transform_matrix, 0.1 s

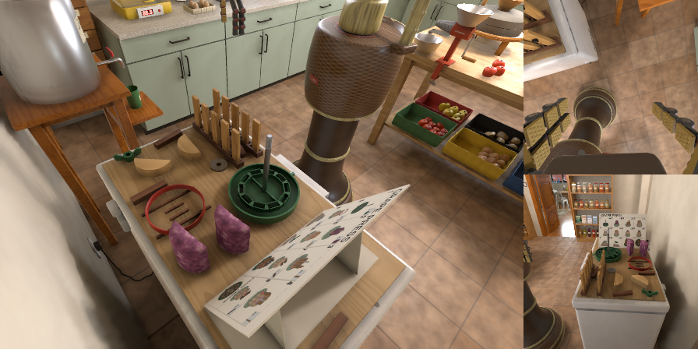R 490 -218 274, 0 0 -100, 0 -100 0, 132. Base. Camera 932 848 674, -35 -58 -73, -89 46 6
matrix: 1.000 0.000 0.000 0.490 0.000 -1.000 0.003 -0.218 0.000 -0.003 -1.000 0.274; gripper: 0.132
base: 0.000 0.000 0.000

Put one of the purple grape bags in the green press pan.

matrix: 1.000 0.000 -0.001 0.490 0.000 -1.000 0.000 -0.217 -0.001 0.000 -1.000 0.274
base: 0.015 0.010 0.000
